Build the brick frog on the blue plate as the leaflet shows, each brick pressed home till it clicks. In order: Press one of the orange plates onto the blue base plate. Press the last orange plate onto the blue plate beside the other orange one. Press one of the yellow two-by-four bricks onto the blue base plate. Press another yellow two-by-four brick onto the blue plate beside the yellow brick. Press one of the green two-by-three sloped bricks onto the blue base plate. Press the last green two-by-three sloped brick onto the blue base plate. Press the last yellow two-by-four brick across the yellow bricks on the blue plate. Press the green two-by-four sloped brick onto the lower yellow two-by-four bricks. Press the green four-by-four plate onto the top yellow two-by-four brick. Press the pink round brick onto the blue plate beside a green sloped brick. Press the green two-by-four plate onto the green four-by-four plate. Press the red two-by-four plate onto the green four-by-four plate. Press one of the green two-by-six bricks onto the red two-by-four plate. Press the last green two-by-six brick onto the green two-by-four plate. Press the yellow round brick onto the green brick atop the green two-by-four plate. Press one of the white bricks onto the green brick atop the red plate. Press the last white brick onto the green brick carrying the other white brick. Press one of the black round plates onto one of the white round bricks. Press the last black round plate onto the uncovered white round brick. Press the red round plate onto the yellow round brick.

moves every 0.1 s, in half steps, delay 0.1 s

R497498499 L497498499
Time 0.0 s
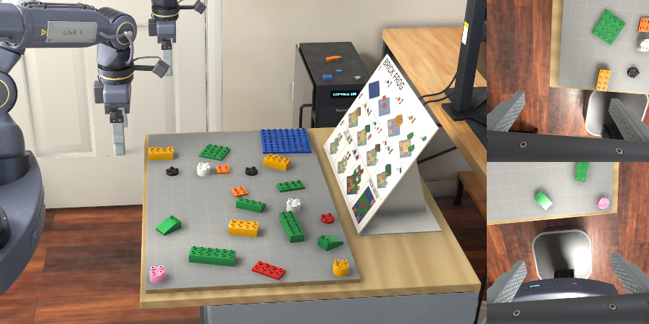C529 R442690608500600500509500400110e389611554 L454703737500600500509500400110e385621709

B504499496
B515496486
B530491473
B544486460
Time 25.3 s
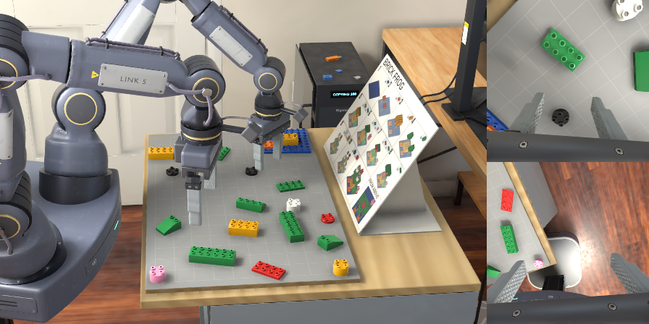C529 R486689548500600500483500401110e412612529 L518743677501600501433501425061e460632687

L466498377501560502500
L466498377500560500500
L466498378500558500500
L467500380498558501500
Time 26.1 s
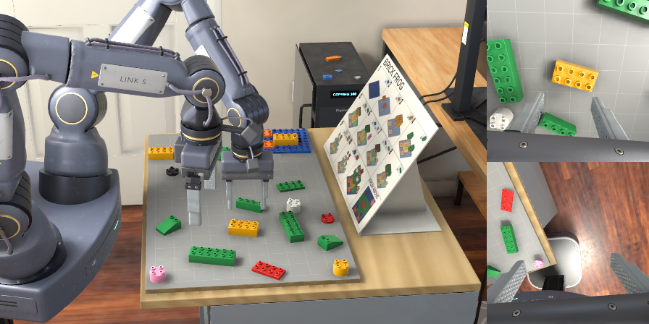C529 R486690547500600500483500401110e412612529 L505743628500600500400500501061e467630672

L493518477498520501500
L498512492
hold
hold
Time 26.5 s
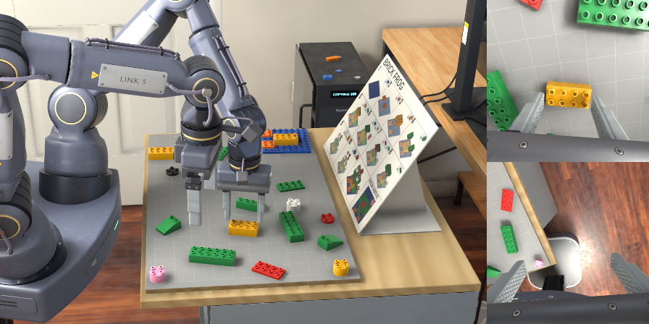C529 R486690547500600500483500401110e412612529 L504747624500600500401500514061e471633669

hold
hold
hold
L496500501
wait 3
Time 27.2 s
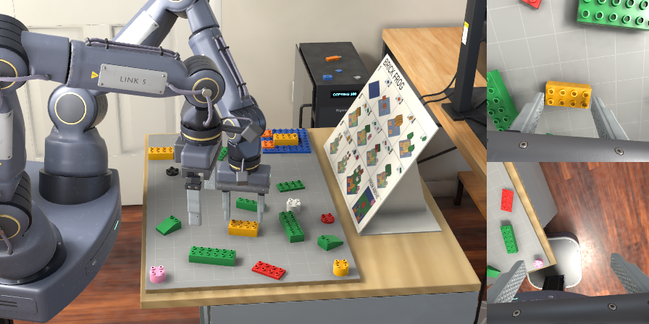C529 R486690547500600500483500401110e412612529 L504747624500600500401500513061e471633669

L499506503500502500500
L499516503
L499520503502502499500e515514500
L498514501501502497460
L498506501499500498460
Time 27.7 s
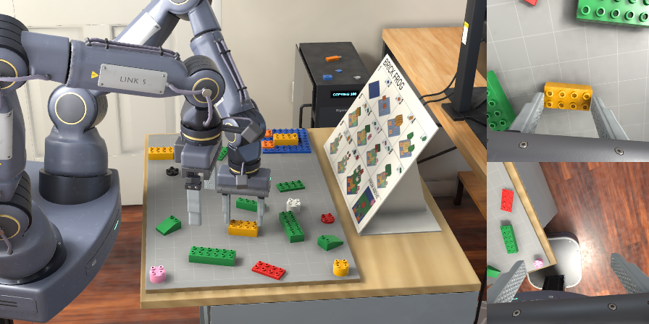C529 R486690547500600500483500401110e412612529 L504750624500600500401500515061e472634668

L498502501500500500460
L500500500500500500460
L498496501500500500490
L498478501499500498490
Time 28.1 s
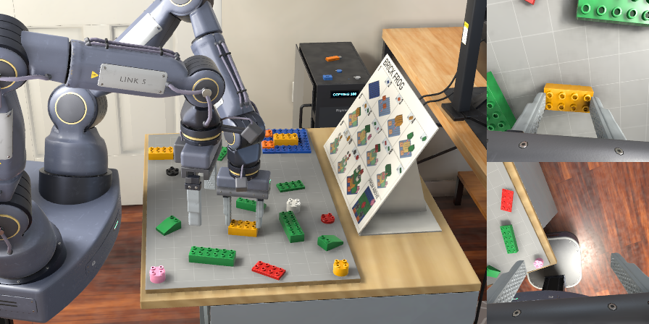C529 R486690547500600500483500401110e412612529 L504750624500600500401500515057e473635669

L500456506500500500490
L506442534500498500500
L514446567
L522466598500496500500
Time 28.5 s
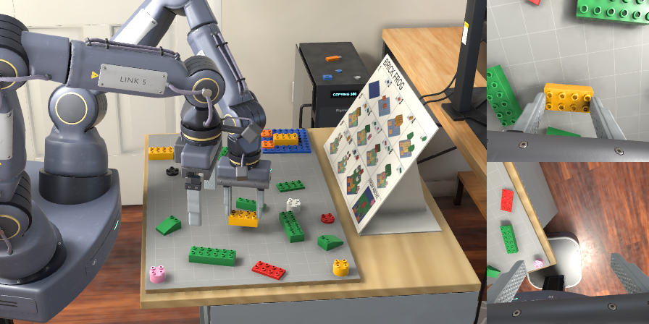C529 R486690547500600500483500401110e412612529 L505743627500600500401500514057e468631672

L527484615500494500500
L529496619500494500500
L530498623500494500500
L527496619500494500500
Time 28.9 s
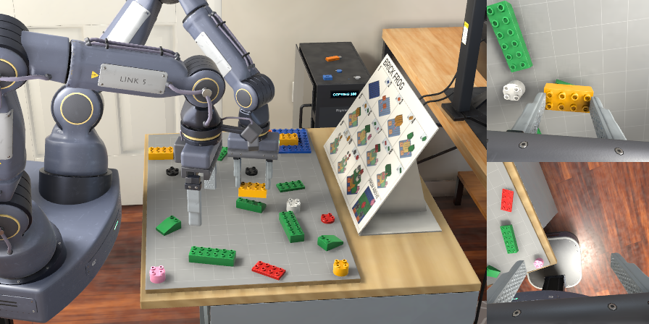C529 R486690547500600500483500401110e412612529 L510739649500600500401500511057e460629683

L528496623502494499500
L527496621502494499500
L527496619500494500500
L527496621500494500500
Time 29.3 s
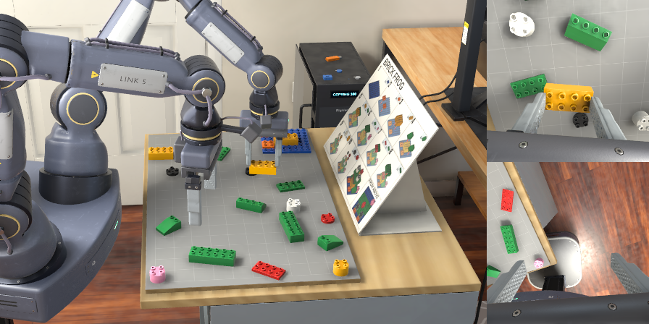C529 R486689548500600500483500401110e412612529 L516738675500600500400500507057e457631691

L529496621501494497500
L529496619502494499500
L529496621502494499500
L527498621500494500500
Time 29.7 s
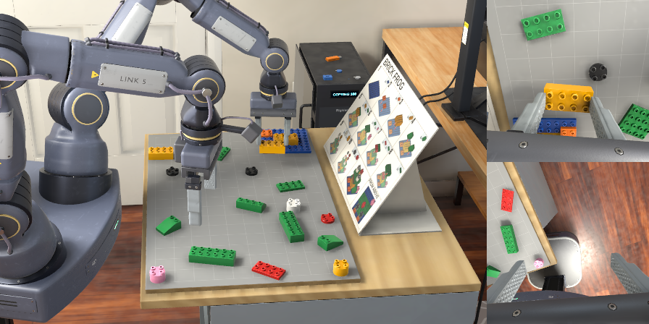C529 R486689548500600500483500401110e412612529 L522738700500600500400500502057e456636698

L527496619499494498500
L526498611501494497500e517554535
L523502600502494499500e520558531
L517512574502494499500
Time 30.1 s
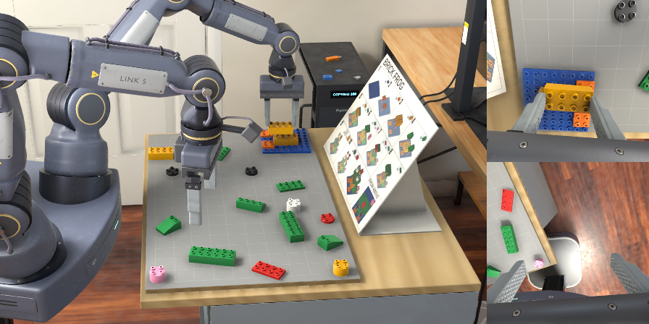C529 R486689548500600500483500401110e412612529 L528737725500600499400500498057e459646706

L510518547
L505516522502498499500
L500508506
hold
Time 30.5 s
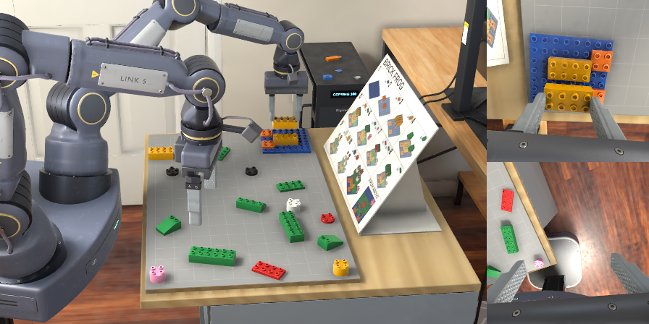C529 R486690548500600500483500401110e412612529 L531741737500600500400500495057e463654709

hold
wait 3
L499498496
hold
hold
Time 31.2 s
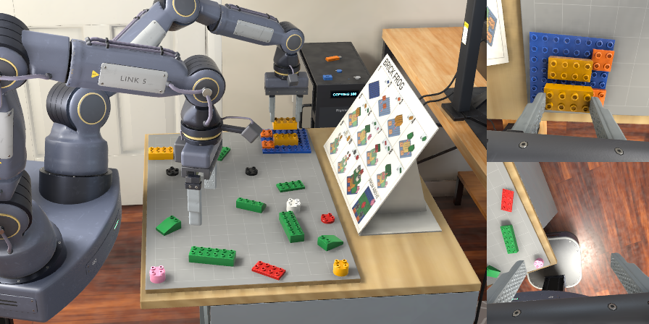C529 R486689548500600500483500401110e412612529 L531741737500600500400500495057e463655709

hold
L499502498
L500508500
L500522500
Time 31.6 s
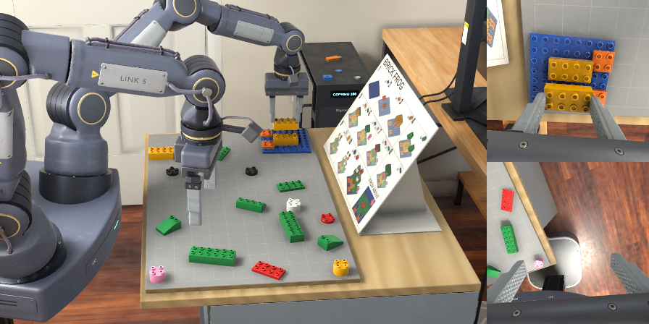C529 R486689548500600500483500401110e412612529 L531742736500600500400500495057e463655709

L497532499
L494526495
L494512494
L496502495
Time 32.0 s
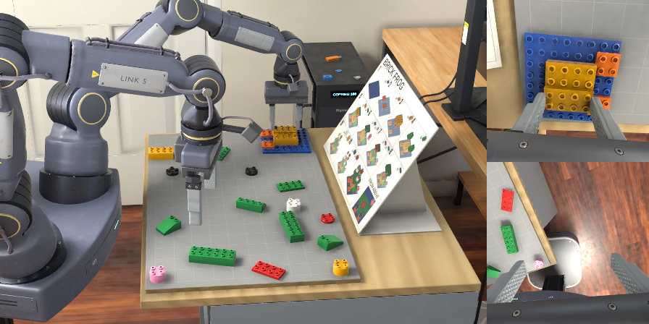C529 R486689548500600500483500401110e412612529 L531748736500600500400500495057e464657710

L497502499
L499510498
L500516500
L500522500
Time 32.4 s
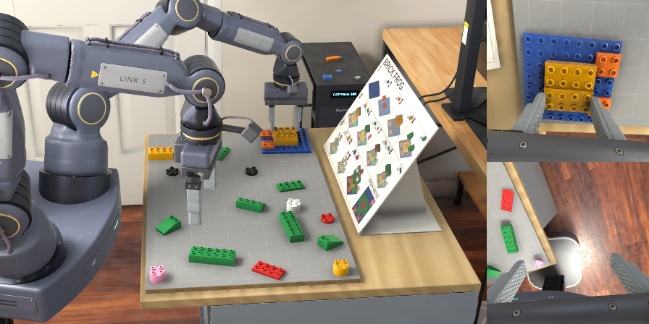C529 R486689548500600500483500401110e412612529 L531748736500600500400500495057e464658710

L500526500
hold
hold
L498510501500500500510
L497500499500500500509
